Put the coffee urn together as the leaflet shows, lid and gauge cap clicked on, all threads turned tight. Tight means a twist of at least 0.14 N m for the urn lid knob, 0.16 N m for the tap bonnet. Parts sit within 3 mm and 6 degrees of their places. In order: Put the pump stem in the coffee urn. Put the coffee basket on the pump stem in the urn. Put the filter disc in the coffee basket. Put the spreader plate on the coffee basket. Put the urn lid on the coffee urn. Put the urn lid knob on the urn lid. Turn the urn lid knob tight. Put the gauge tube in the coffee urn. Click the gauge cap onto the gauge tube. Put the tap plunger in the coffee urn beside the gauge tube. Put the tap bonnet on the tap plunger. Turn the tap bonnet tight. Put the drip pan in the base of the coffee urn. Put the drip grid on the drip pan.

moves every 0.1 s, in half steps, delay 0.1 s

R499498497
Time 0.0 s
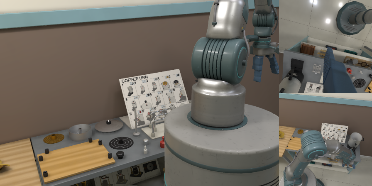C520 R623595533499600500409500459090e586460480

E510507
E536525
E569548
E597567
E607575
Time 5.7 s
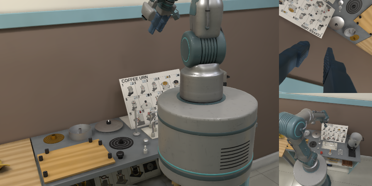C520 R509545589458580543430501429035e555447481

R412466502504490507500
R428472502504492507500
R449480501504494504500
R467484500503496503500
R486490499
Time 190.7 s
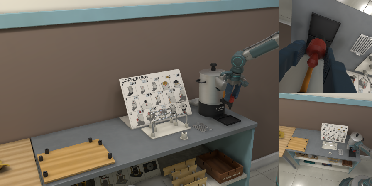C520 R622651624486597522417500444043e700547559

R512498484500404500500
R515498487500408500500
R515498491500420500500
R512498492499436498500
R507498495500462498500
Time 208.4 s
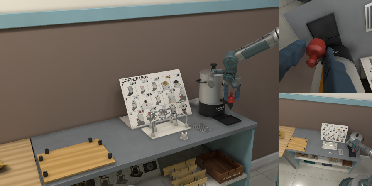C520 R623652628502597525400500509043e691549564

R502496482500404500500
R503498482500404500500
R507498481500406500500
R508498482498406499500
R513496485498406499500
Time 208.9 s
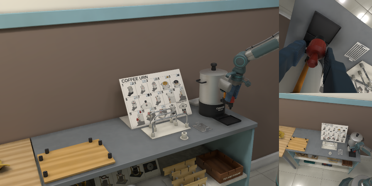C520 R623652623482597518430500428043e701547559

R516498487500408500500
R515498490500416500500
R514498491500428500500
R509498494498452500500
R506498496500478500500
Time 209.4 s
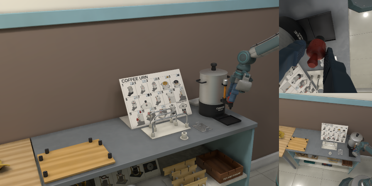C520 R626652620473596499502500400043e702547560

hold
R502498498500500498500
hold
hold
R502498500500500500460
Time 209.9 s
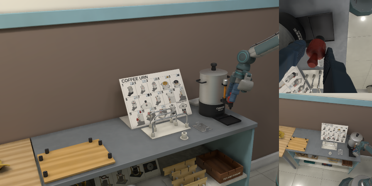C520 R626652620474597499504500400043e702547560

R500496504500506500460
R496496506500530500460
R492496506500558502460
R488496509502580502500
R490498510502588500500
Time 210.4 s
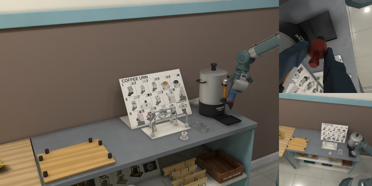C520 R625652622475597506474499403037e702547559

R490496514501592502500
R493496516501596502500
R496496517503596503500
R497496516503596503500
R500496516504596502500
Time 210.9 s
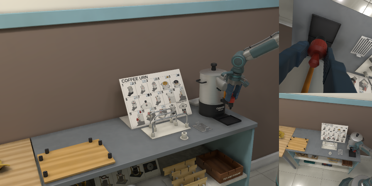C520 R623652626492597523405500468037e697548561

R503496516502594501500
R506496513502582500500
R506498510502564502500
R503496506502536502500
hold
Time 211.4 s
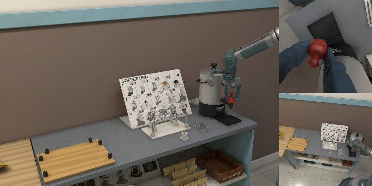C520 R624652629509597523406501533037e690549565

R501496502503502501500
hold
hold
R498498501500498500510
R496498501500492500507
R492498496501464502500
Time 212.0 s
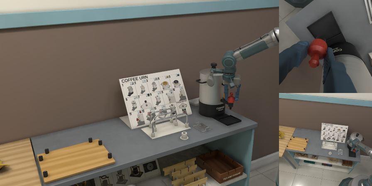C520 R624652629509597524406501534037e689550566

R495498487500432500500
R499496480500408500500
R500496478500396500500
R504498478500396500500
R506498481500400500500
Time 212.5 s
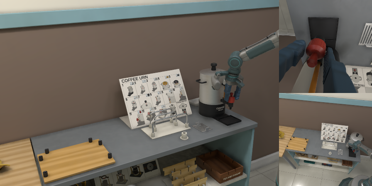C520 R622652625490597524408500461044e699547560

R510498482498404499500
R513498485498408499500
R514498485500412500500
R514498489500420500500
R512498493500440500500
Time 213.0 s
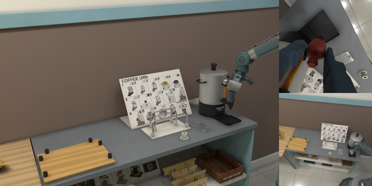C520 R625652621475597508471500404044e703547559

R505498497498470500500
hold
hold
R502498500502500498460
R500496502502504498460
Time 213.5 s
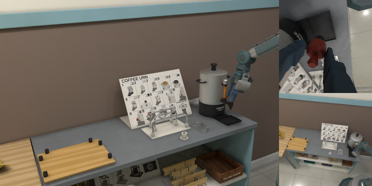C520 R626652621474597502490499400044e702547559

R496496504500528500460
R492496505500556502490
R491496508500576502490
R490496509501584502490
R493496513501588502500
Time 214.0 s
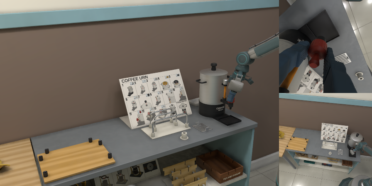C520 R624652623478597513448500415036e702547559

R495496514501590502500
R497496514501590501500
R500496514502590501500
R502496514502590501500
R505496514501588502500
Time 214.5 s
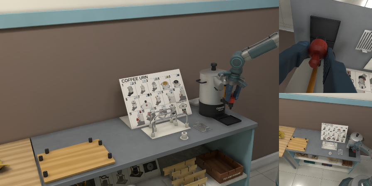C520 R623652626494597524403500474036e697548561

R505496511502576502500
R505496508502558502500
R505496505502534502500
R504498501500514500500
hold
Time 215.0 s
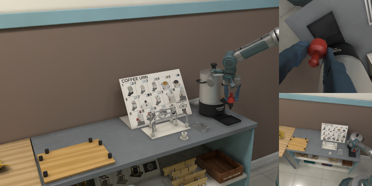C520 R624652629508597524405500532037e690549565

hold
R502498499500504500510
R502498499500504500507
hold
hold
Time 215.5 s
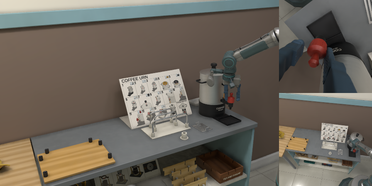C520 R624652629509597524406500534047e690549565

R501488497
R498472494
R497452486500498500500
R495430481
R502432476504486499500
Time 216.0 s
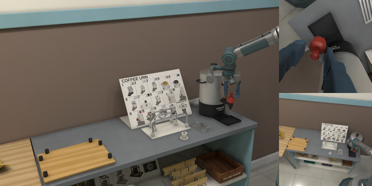C520 R623645627509597524406500533044e691549564

R511456473508464497500
R521480468510446499500
R524492468512438499500
R525496469512436501500
R525496468512436502500
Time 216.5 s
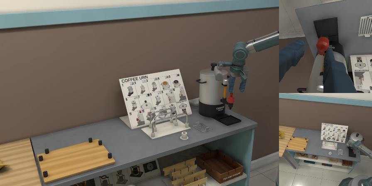C520 R626637619497594534400500492044e705547555

R525496469512436504500
R526496472511438505500
R527496481508440506500
R527496492508442507500
R527498504508444506500
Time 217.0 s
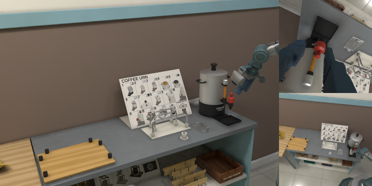C520 R634636613469589533425499433044e727548540

R528498520507450507500
R528498531507456507500
R530500542505460506500
R532498565504462507500
R536498585505466509500
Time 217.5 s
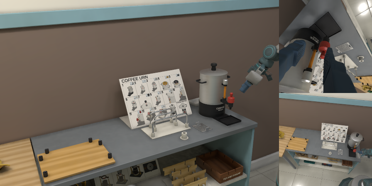C520 R641636621452585523456499410044e724549534

R536500596505472506500
R533500601504478505500
R530498602504482505500
R527500600504484505500
R521504600503482505500
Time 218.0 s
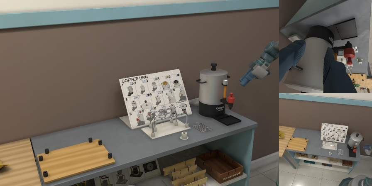C520 R649636648442580513478499403044e710546553

R514510601501478506500
R500520600501474506500
R482530595501472506500
R465538585502470506500
R450544573502466508500
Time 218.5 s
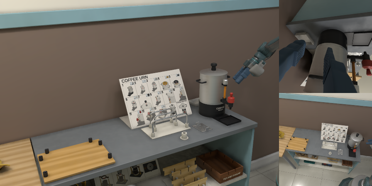C520 R648643678436577496505499400044e703556594

R436550560500466508500
R428556548499466506500
R422558539501466504500
R420556534501468506500
R419556531498468506500
